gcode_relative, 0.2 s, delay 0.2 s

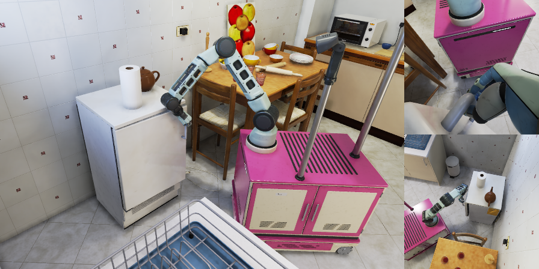R 726 -110 754, 0 -71 -70, -81 41 -42, 5, tips 11 26 103, 16 37 102, 3 51 106, -10 51 102, -23 43 92. Camera 666 1381 1606, -2 -84 -54, -100 -1 5

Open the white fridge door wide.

G91 G1 X-12.2 Y20.7 Z-0.2 A0.3 B0.4 C-3.2 S0.0
M100 (thumb) 0.0 1.9 -1.5
